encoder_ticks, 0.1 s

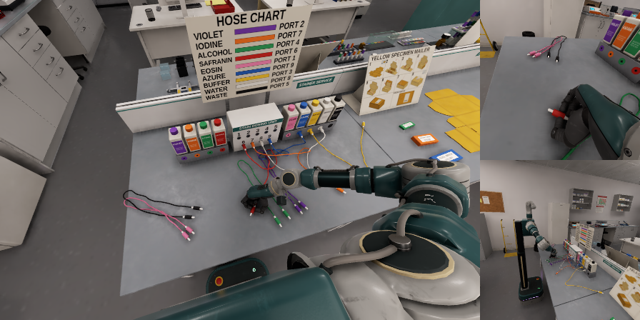R joints 40 64 -88 105 106 -28 -33, 319 -127 817, -37 26 -89, 60 80 -2, 4, tips 17 32 104, 19 58 103, 7 43 72, -9 40 63, -21 39 57. Torso joints 803. Base. Head -15 56. Camera 121 -23 1512, 54 -14 -83, -26 -97 0
2501,2775,1047,3245,3251,1734,1672,4,17,32,104,19,58,103,7,43,72,-9,40,63,-21,39,57,803,0,0,2048,1877,2686

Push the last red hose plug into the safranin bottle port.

2501,2775,1047,3245,3251,1734,1672,12,17,28,106,17,67,108,7,43,74,-10,40,66,-21,39,59,803,0,0,2048,1877,2686
